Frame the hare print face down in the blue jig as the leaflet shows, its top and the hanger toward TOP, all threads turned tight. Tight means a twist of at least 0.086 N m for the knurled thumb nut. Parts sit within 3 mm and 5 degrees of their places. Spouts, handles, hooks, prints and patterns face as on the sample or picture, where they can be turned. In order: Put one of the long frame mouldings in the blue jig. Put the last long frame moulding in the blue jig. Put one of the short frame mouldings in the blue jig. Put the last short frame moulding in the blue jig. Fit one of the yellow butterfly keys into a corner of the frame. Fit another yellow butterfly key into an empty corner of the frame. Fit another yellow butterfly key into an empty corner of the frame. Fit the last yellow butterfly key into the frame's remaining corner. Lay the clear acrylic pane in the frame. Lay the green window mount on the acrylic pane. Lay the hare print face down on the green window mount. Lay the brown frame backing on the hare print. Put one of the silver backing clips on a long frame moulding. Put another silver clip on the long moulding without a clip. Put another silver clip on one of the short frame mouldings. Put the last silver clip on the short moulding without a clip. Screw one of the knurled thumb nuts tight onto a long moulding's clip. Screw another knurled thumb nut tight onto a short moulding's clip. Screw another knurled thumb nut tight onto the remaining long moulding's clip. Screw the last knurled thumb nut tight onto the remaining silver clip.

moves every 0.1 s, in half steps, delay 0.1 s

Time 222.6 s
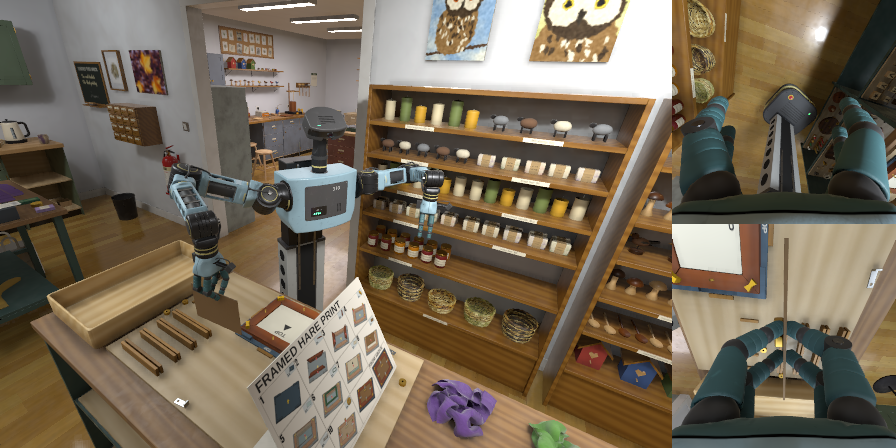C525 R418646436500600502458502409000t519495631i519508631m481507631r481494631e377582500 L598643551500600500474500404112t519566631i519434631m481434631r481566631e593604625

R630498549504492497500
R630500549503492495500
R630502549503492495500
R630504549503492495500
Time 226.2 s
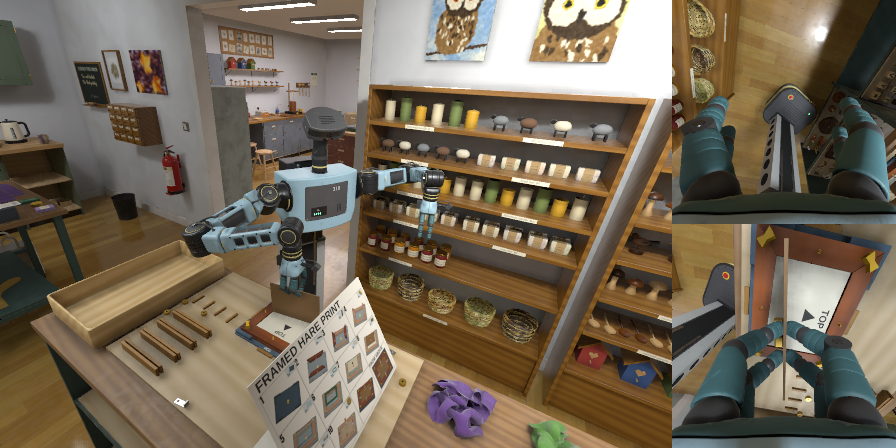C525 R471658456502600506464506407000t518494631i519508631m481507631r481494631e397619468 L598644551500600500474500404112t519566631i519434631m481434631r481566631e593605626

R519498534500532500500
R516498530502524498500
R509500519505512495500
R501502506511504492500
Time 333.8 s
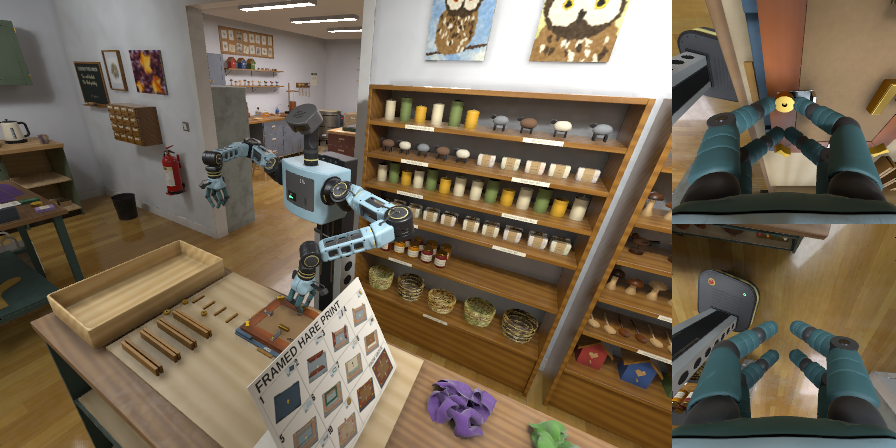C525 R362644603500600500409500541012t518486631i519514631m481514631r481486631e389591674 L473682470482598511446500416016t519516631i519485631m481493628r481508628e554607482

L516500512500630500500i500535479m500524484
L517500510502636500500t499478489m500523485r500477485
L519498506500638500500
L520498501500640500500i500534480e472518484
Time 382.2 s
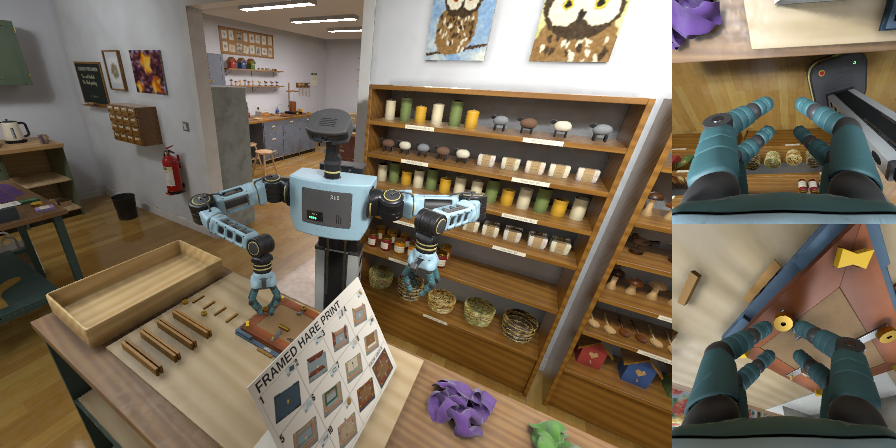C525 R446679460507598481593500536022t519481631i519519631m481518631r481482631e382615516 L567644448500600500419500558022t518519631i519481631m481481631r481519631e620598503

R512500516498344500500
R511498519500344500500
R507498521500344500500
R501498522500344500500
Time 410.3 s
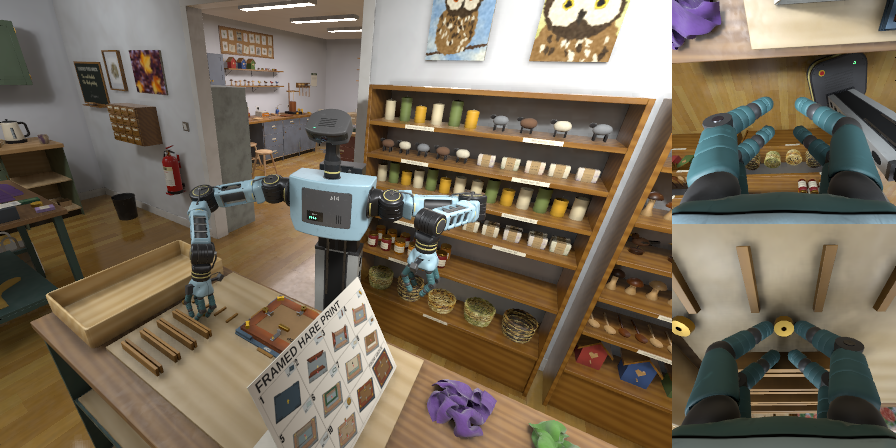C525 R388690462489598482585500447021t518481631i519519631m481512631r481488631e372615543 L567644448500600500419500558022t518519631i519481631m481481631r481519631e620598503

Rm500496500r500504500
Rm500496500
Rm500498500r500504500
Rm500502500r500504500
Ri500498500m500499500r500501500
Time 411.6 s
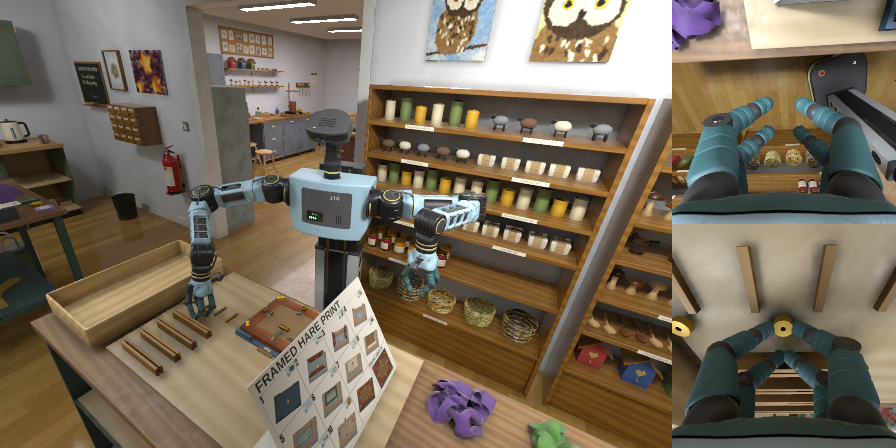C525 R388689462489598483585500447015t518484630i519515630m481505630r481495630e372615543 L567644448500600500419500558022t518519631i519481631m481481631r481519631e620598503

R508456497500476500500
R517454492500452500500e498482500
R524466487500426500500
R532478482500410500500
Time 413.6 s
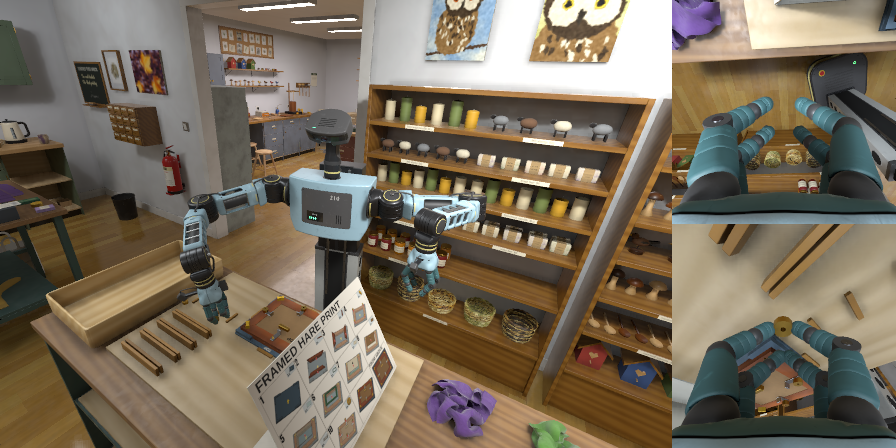C525 R413678447520598508464500593014t518484630i519514630m481505630r481495630e381615517 L567644448500600500419500558022t518519631i519481631m481481631r481519631e620598503

R540492480498396500500
R540492480498396500500
R540492480500396500500
R540494480500396502500
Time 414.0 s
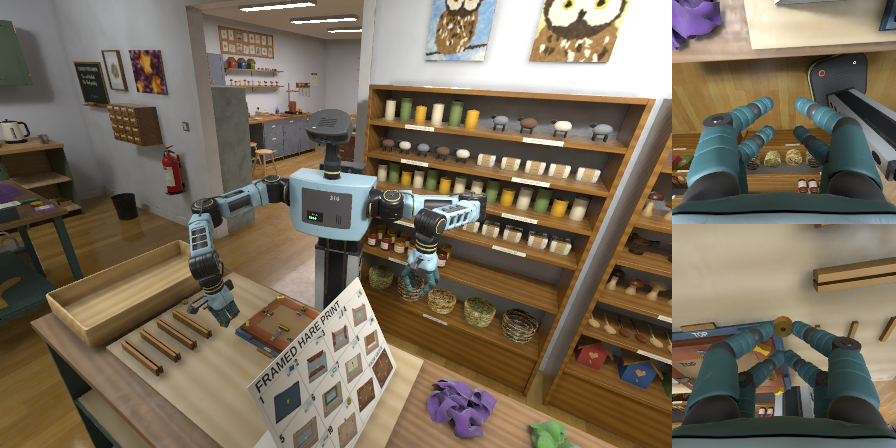C525 R420676443512598517418500557014t518484630i519514630m481505630r481495630e388615507 L567644448500600500419500558022t518519631i519481631m481481631r481519631e620598503

R540494480500396502500
R542492482498396500500
R540492482498396500500
R540494484500396500500
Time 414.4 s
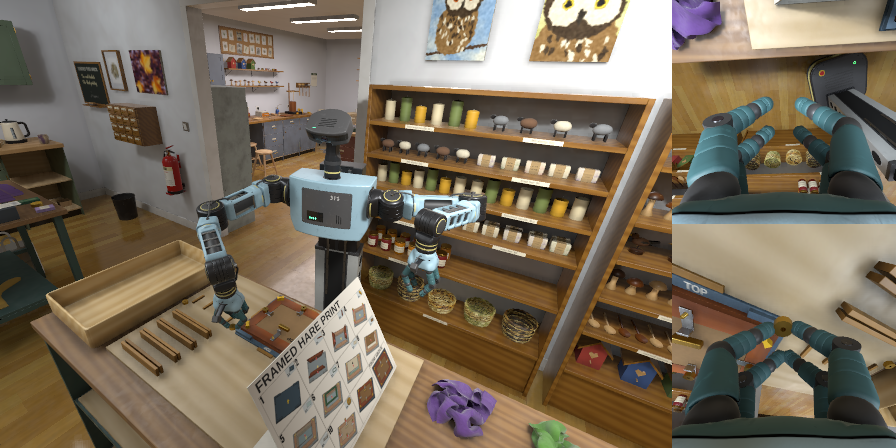C525 R426676440500598521400500502014t518484630i519514630m481505630r481495630e396614499 L567645447500600500419500558022t518519631i519481631m481481631r481519631e620598503

R540494482500394500500
R540494484500394500500
R540494484500396500500
R541494486500396500500
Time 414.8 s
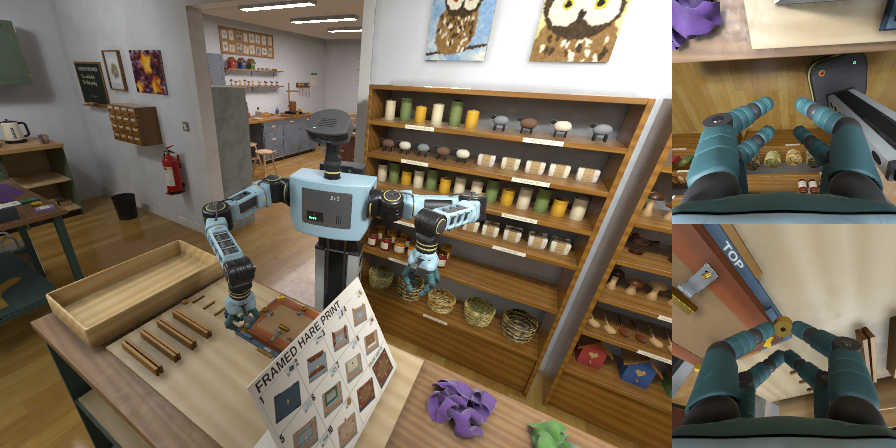C525 R433675436488598517417500445014t518484630i519514630m481505630r481495630e402613494 L567645447500600500419500558022t518519631i519481631m481481631r481519631e620598503

R541496486500396500500
R539496487500396498500
R541498486500396498500
R539500487500396500500
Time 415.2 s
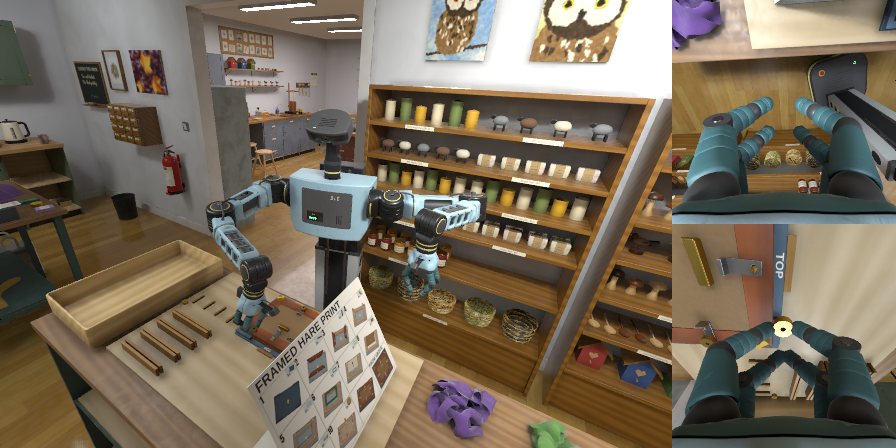C525 R439674433481598508461500408014t518484630i519514630m481505630r481495630e406611492 L567645448500600500419500558022t518519631i519481631m481481631r481519631e620598503

R541502488500394500500
R539504489500396500500
R537506491500400500500
R533508491500408500500
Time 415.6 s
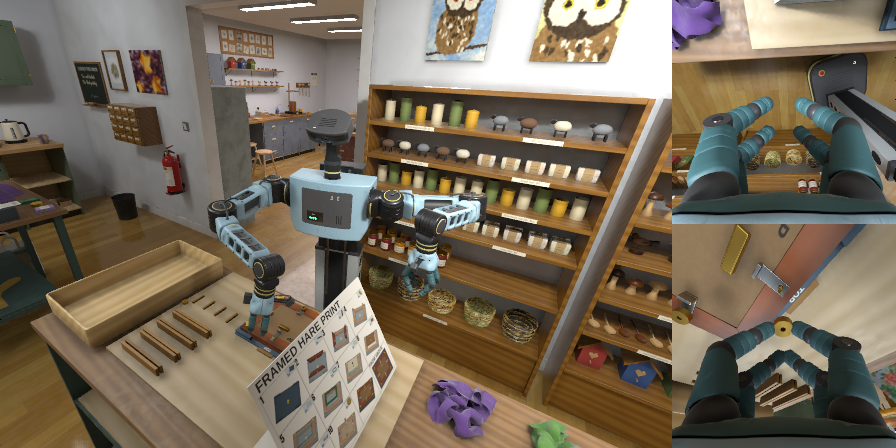C525 R445675431479598498513500401014t518484630i519514630m481505630r481495630e408610491 L567645448500600500419500558022t518519631i519481631m481481631r481519631e620598503

R525508495500426498500
R518508496500446498500
R508504499500468498500
hold
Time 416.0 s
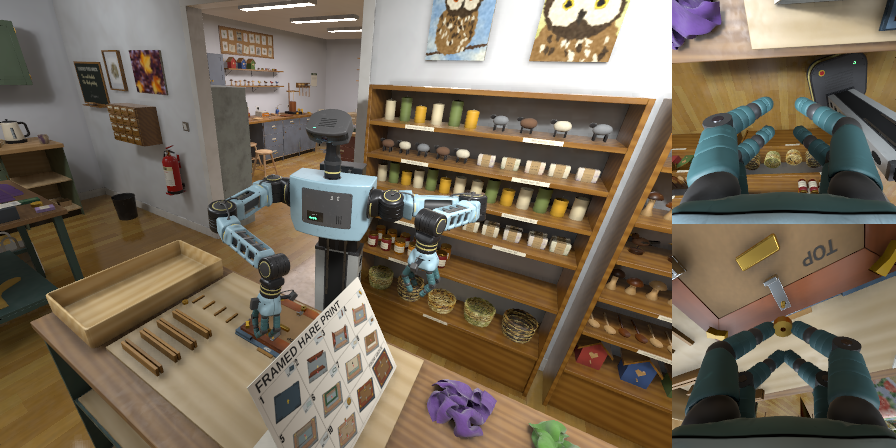C525 R450676429483598489555500417014t518484630i519514630m481505630r481495630e408610491 L567645448500600500419500558022t518519631i519481631m481481631r481519631e620598503

R500500502
hold
hold
R503504506
R508510511
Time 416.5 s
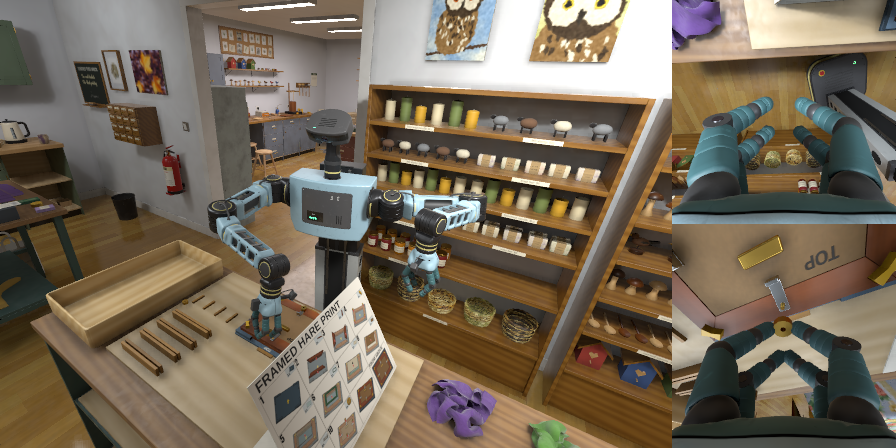C525 R451676429484598488561500421014t518484630i519514630m481505630r481495630e408610491 L567645448500600500419500558022t518519631i519481631m481481631r481519631e620598503

R512514513
R512516513
R507514509
R503512506
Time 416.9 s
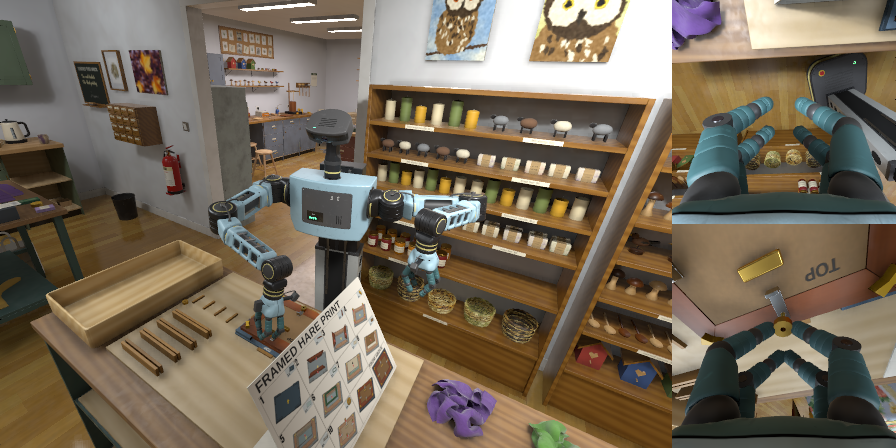C525 R452679430484598488561500420014t518484630i519514630m481505630r481495630e408611491 L567645448500600500419500558022t518519631i519481631m481481631r481519631e620598503

R499512504
R498512502500504500500
R497510505500526502500
R495504509498556502500
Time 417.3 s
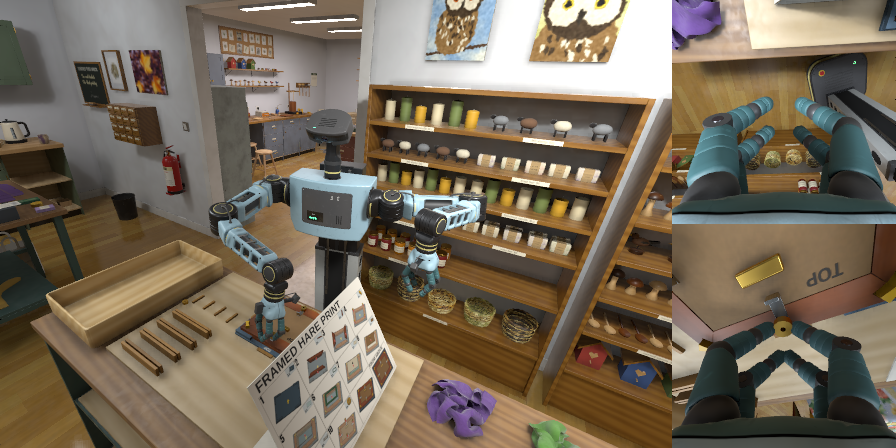C525 R453681431484598488560500420014t518484630i519514630m481505630r481495630e408612491 L567645448500600500419500558022t518519631i519481631m481481631r481519631e620598503

R494500515498594500500
R493500519498624500500
R497500523500644500500
R501500524500652500500
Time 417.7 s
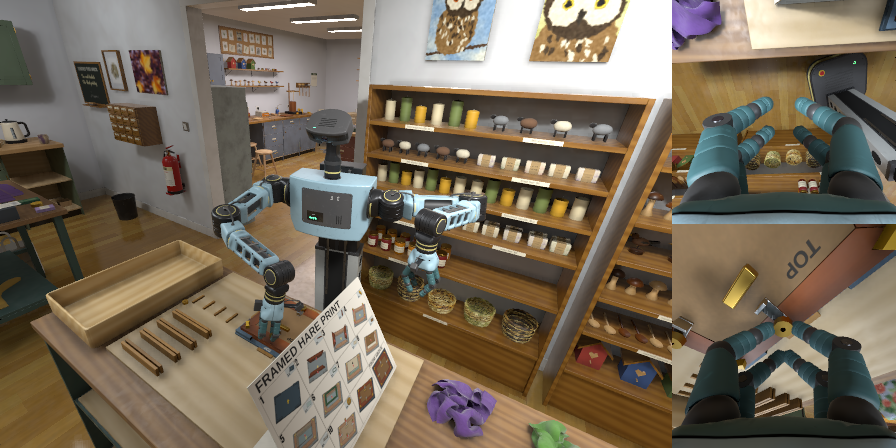C525 R452681433479598497511500401014t518484630i519514630m481505630r481495630e411613490 L567645448500600500419500558022t518519631i519481631m481481631r481519631e620598503

R505500524500656500500
R509500521500656500500
R515500518500656500500
R516500516500654500500
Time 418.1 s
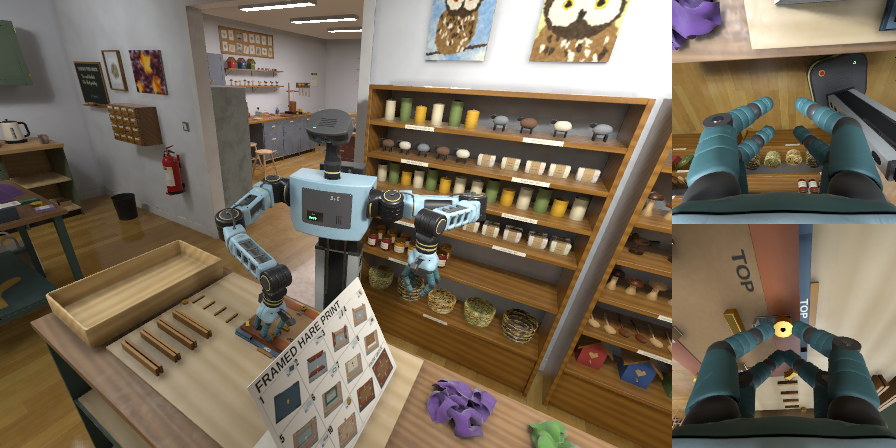C525 R453682436485598515431500428014t518484630i519514630m481505630r481495630e414616489 L567645447500600500419500558022t518519631i519481631m481481631r481519631e620598503

R520500511500654500500
R521500505500654500500
R520500501500656500500
R520500497500656500500
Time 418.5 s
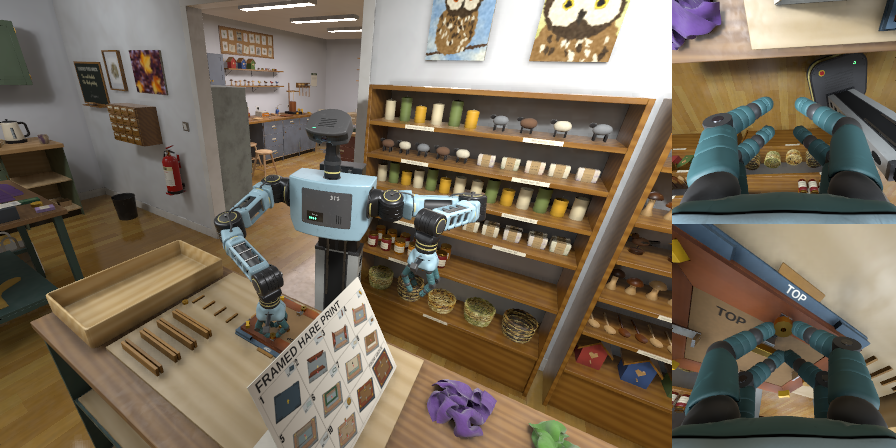C525 R456682438501598521400500507014t518484630i519515630m481505630r481495630e414619489 L567644448500600500419500558022t518519631i519481631m481481631r481519631e620598503

R517498492500654498500
R515498488500654498500
R510500485500654498500i499479490
R508498483500656500500i499479490
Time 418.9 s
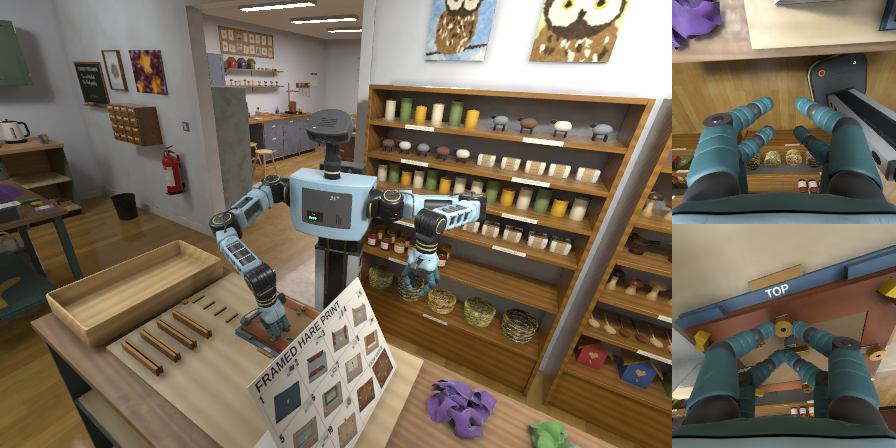C525 R460682436517598512441500581014t518484630i519515630m481505630r481495630e409622493 L567645448500600500418500558022t518519631i519481631m481481631r481519631e620598503

R504500481500656498500i499479490
R500500482500656498500i499479490e476500515
R494498483500656498500i499479490
R490498483500656498500i499479490
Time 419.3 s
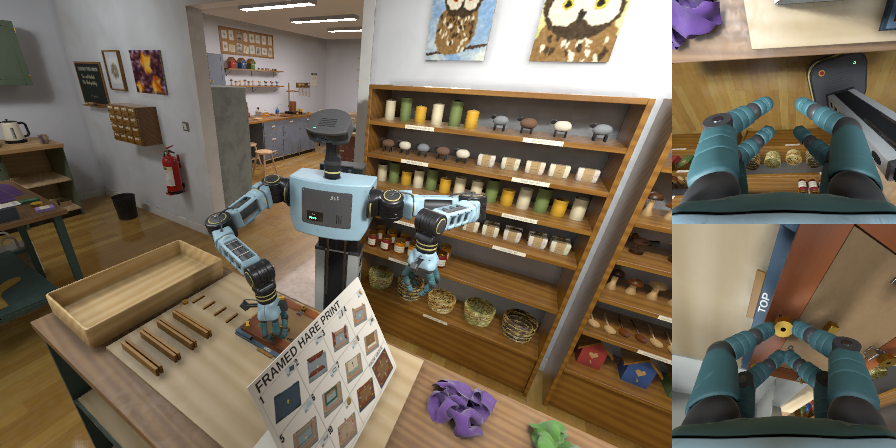C525 R460682432520598494525500597014t518484630i519514630m481505630r481495630e404623496 L567644448500600500418500558022t518519631i519481631m481481631r481519631e620598503

R484498486500656498500i499479490
R482498488500654498500i498479490
R479500493500654498500i498479490
R479500497500652500500i498479490
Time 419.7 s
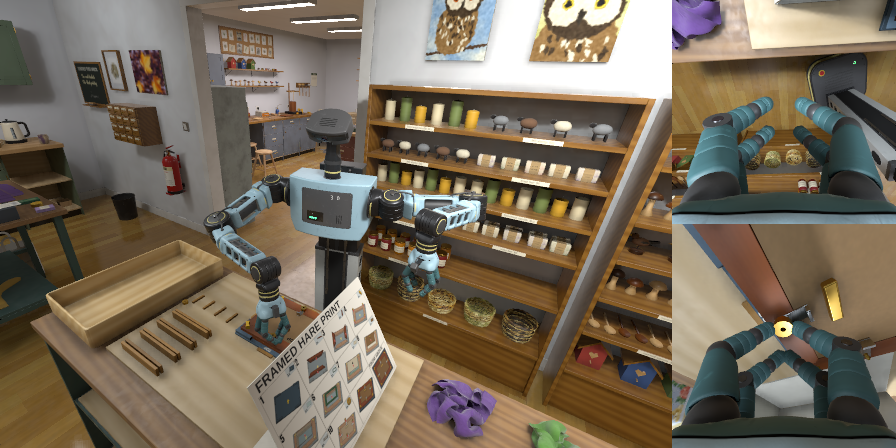C525 R458682429509598481591500542014t518484630i519514630m481505630r481495630e402623497 L567645448500600500418500558022t518519631i519481631m481481631r481519631e620598503

R480500503500634500500i498479490
R484498504500608500500i498479490
R489498506498568500500i498479490
R493498505498536500500i498479490
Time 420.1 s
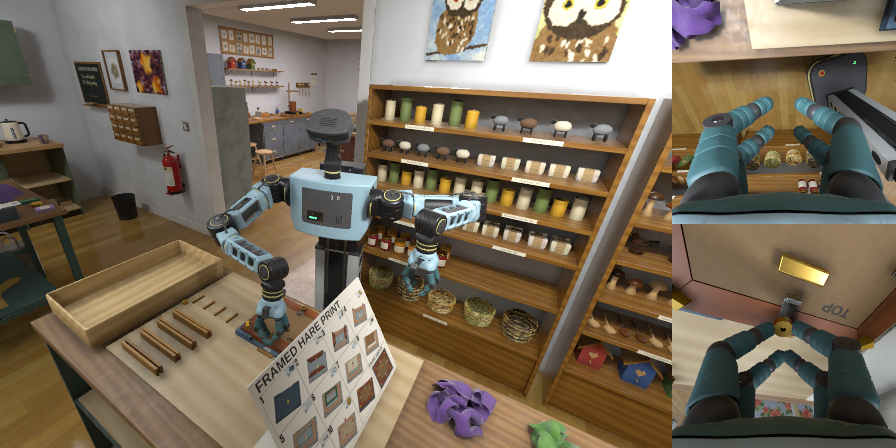C525 R455682429494598480596500471014t518484630i519514630m481505630r481495630e405625496 L567645447500600500419500558022t518519631i519481631m481481631r481519631e620598503

Ri498479490
Ri498479490
Ri498479490
Ri498479490
Rt500506498i499489496m500489495r500511495
Rt500501500i500501500m500499500r500499500
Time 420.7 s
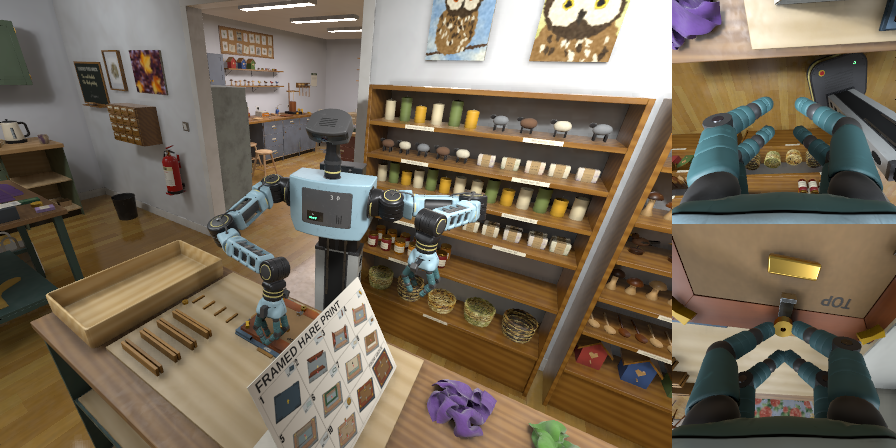C525 R454682429492598480592500462014t518484630i519514630m481505630r481495630e406625496 L567645447500600500419500558022t518519631i519481631m481481631r481519631e620598503

Rt500498500i500502500m500502500r500498500
Rt500496500i500503500m500504500r500497500
hold
Rt500499500
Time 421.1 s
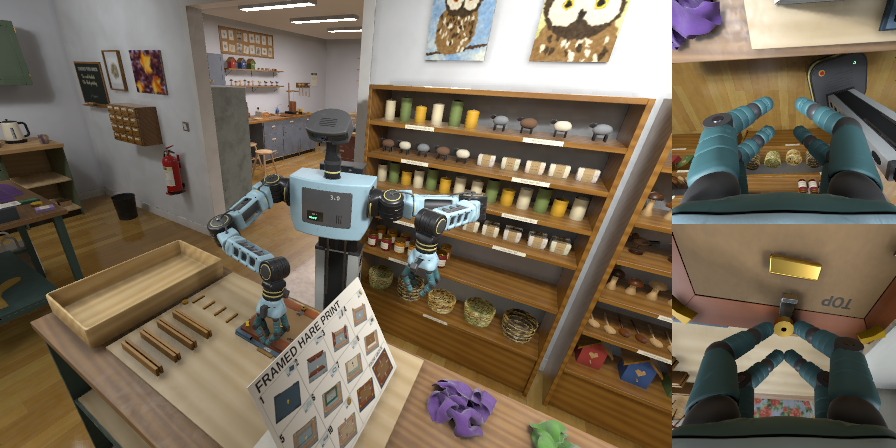C525 R454681429492598480593500462020t518482630i519518631m481508631r481492631e405625496 L567644448500600500419500558022t518519631i519481631m481481631r481519631e620598503

Rt500502500m500505500r500495500
Rm500509500r500490500
Rt500501501
hold
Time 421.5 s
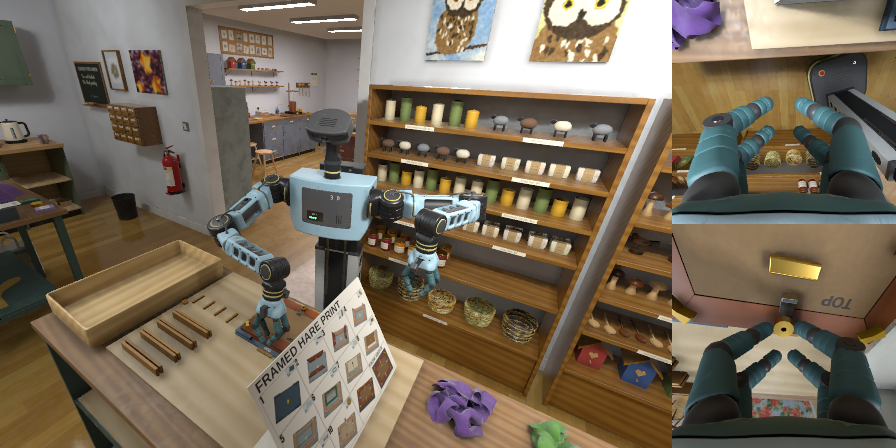C525 R454681429492598480593500462021t518482630i519518631m481513631r481488631e406625495 L567645448500600500419500558022t518519631i519481631m481481631r481519631e620598503

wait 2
Rt501499500
hold
R502494502500486500500
R504484499502460500500r500499500
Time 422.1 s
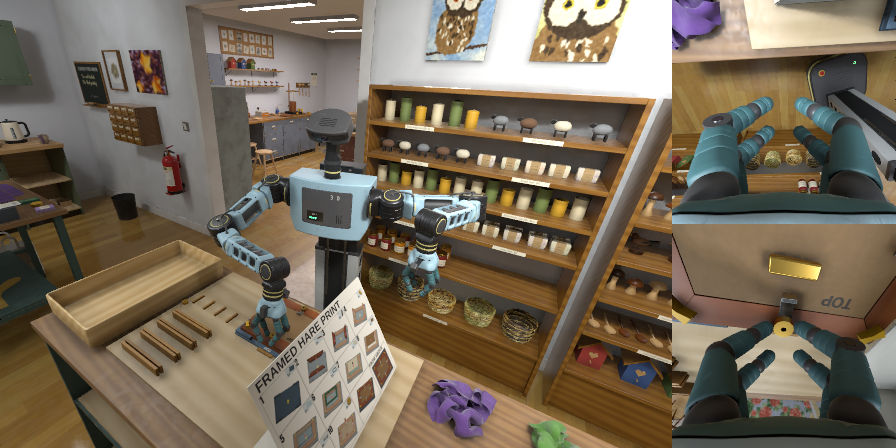C525 R454681429492598480593500462021t518481631i519518631m481518631r481482631e406625495 L567645448500600500419500558022t518519631i519481631m481481631r481519631e620598503

R508482499502424500500
R514486500502388500500
R517492504500364500500
R519496507500350500500
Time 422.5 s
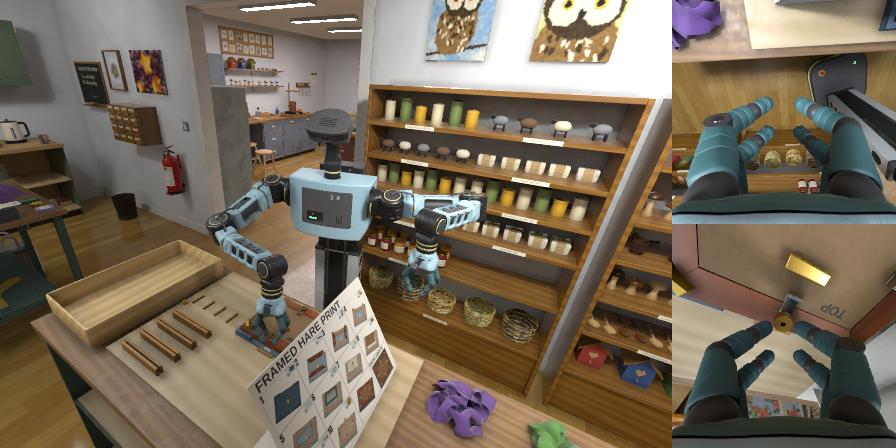C525 R456679429499598480600500495022t519481631i519518631m481518631r481481631e404624496 L567645448500600500419500558022t518519631i519481631m481481631r481519631e620598503

R516498512498346498500
R514498516500344498500
R511498519500344498500
R509498521500344500500
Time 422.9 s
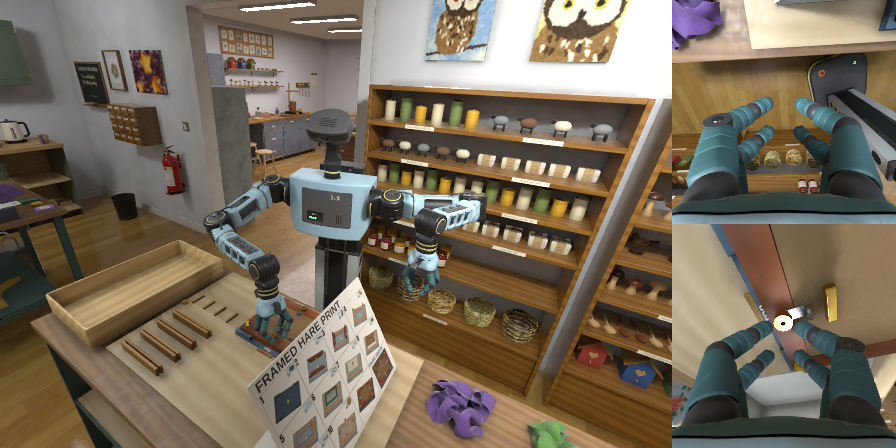C525 R459679430515598486569500572022t519481631i519518631m481519631r481481631e402622497 L567645448500600500419500558022t518519631i519481631m481481631r481519631e620598503

R503500522498344500500
R499500524498344500500
R495500523500344498500
R491498521500344500500
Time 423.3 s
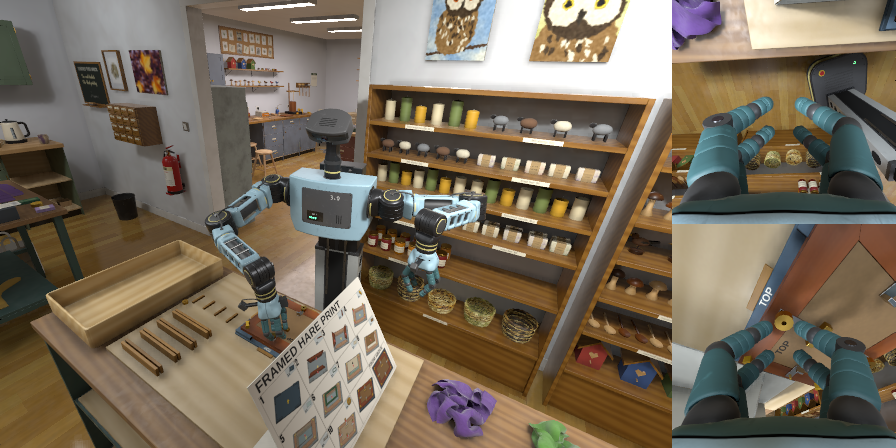C525 R460679434520598502488500599022t519481631i519518631m481519631r481481631e405621495 L567645447500600500419500558022t518519631i519481631m481481631r481519631e620598503

R486498518500346500500
R482498517500346500500
R480498513500344500500
R479498507500344500500
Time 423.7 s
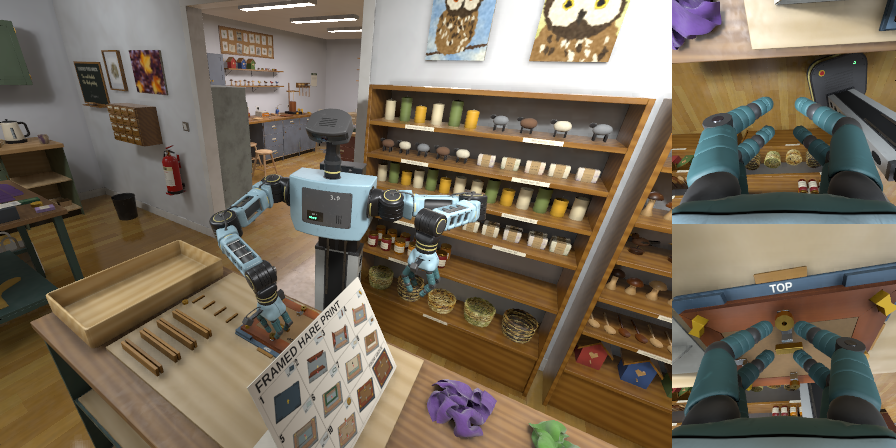C525 R458679437511598517416500555022t519481631i519518631m481519631r481481631e410619491 L567645447500600500419500558022t518519631i519481631m481481631r481519631e620598503

R478498503500344500500
R478498499500346500500
R479498495500344500500
R483498490500344500500
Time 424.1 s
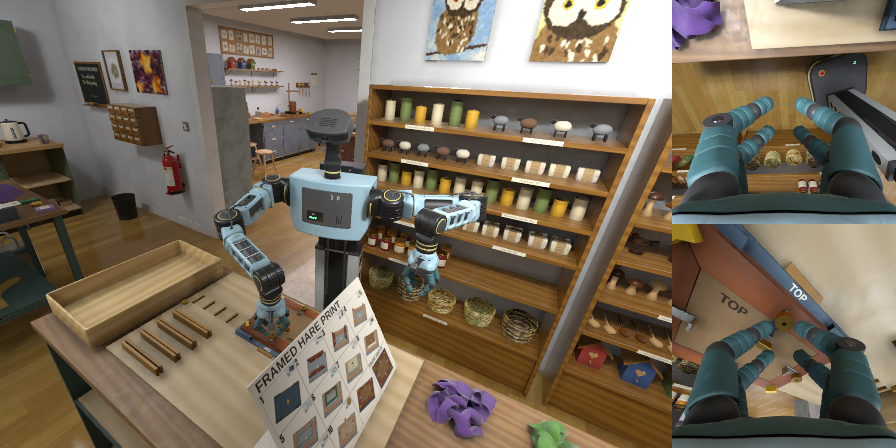C525 R455679437494598520405500470022t519481631i519518631m481519631r481481631e414616489 L567645448500600500419500558022t518519631i519481631m481481631r481519631e620598503

R486498486500344500500
R490500485500344500500
R494500483500346500500
R496504482500346500500
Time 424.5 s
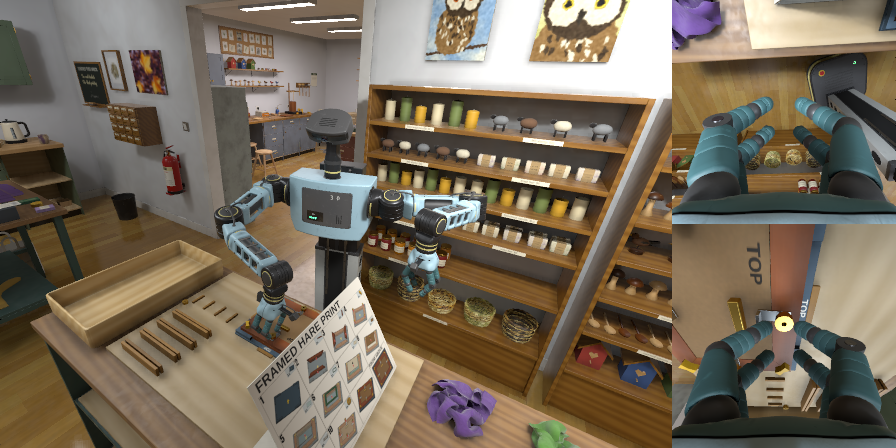C525 R452679435482598510453500412022t519481631i519518631m481519631r481481631e413614489 L567645448500600500419500558022t518519631i519481631m481481631r481519631e620598503

R500506484500358500500
R502506488500378500500
R505506493500412500500
R504504497500450500500
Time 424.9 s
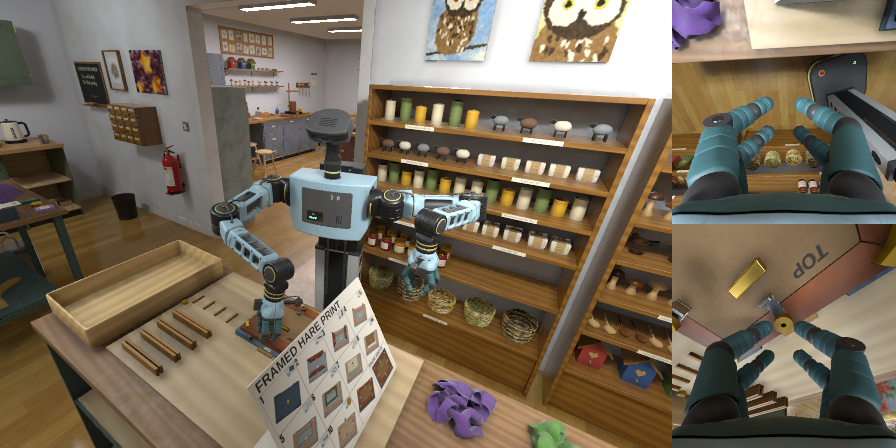C525 R452680431481598492542500409022t519481631i519518631m481519631r481481631e410611490 L567645448500600500419500558022t518519631i519481631m481481631r481519631e620598503

R502502500500478500500
hold
hold
hold
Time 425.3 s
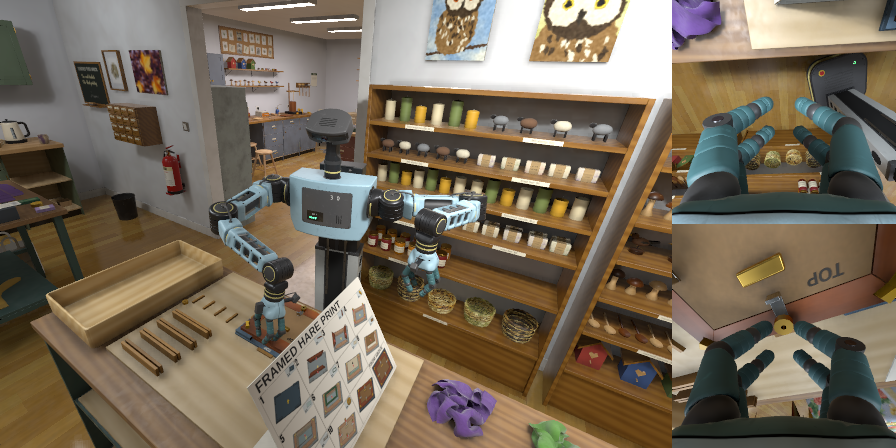C525 R453681431483598488561500421022t519481631i519518631m481519631r481481631e408611491 L567645448500600500419500558022t518519631i519481631m481481631r481519631e620598503

R499502504498500500500t500505500i500496500m500496500r500504500
R499504504498504500500
R497504506498526500500r500504500
R493502509500558498500t500504498i500494498m500495498r500505498
R494502513500596498500t500511495i500482492m500484493r500516493
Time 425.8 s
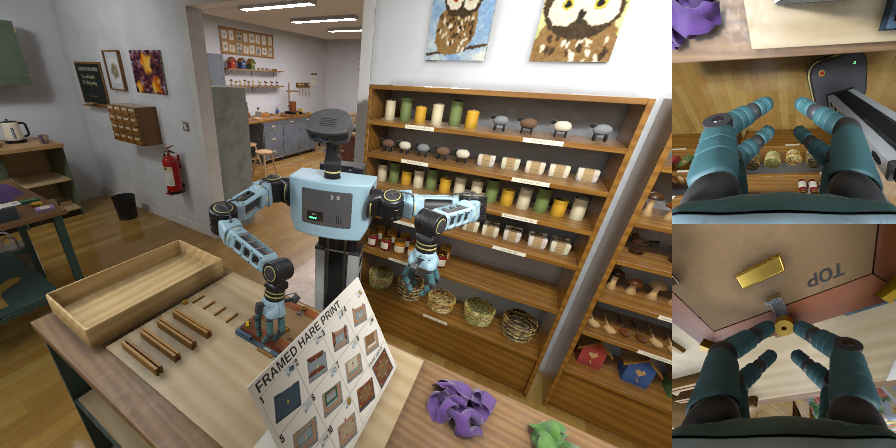C525 R452681431483598487559500419018t519483631i519517631m481515631r481484631e408611491 L567644448500600500419500558022t518519631i519481631m481481631r481519631e620598503

R494502517500626500500t500517492i500474487m500477488r500523488
R497500521500646500500t500515493i500476488m500483491r500517491
R501500522500652502500t500515494i500477490m500488494r500512494
R505500524500656500500t500514495i500478491m500490495r500510495
